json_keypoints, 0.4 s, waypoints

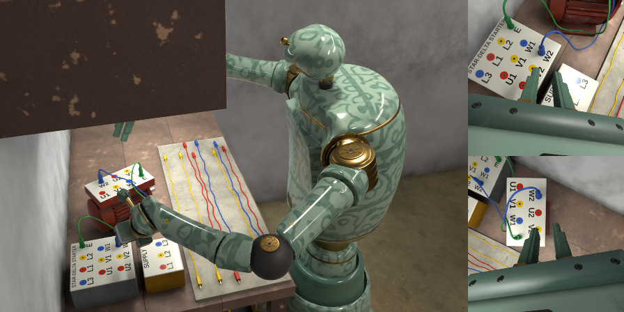R 656 -166 269, 40 27 -88, 71 -70 11, 22. L 623 167 158, 33 -54 -78, -90 -43 -8, 22. Base. Camera 474 1096 1020, -11 -82 -56, -99 13 0
{"right": {"points": [608.5, -197.7, 374.6, 641.3, -151.1, 267.0, 671.1, -180.5, 271.5]}, "left": {"points": [584.3, 231.9, 251.0, 604.4, 158.4, 156.0, 642.3, 176.4, 159.4]}, "base": [0.0, 0.0, 0.000]}

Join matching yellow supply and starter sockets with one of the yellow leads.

{"right": {"points": [576.6, -247.5, 377.4, 587.1, -235.8, 256.5, 623.0, -257.2, 265.1]}, "left": {"points": [539.4, 221.9, 281.9, 546.8, 190.2, 164.5, 587.1, 200.0, 171.9]}, "base": [-0.1, 0.0, 0.000]}
